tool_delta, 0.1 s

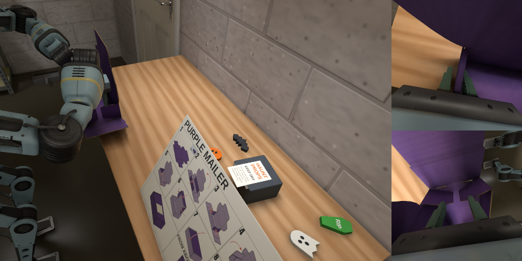R -347 595 780, -10 98 16, -88 -1 -48, 53. L -421 654 994, 37 87 31, 48 11 -87, 22. Base. Camera 677, 4 67 74, 100 -6 0

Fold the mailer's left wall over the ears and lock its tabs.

R504501509499502500501 L505503486491503494500 B500500500
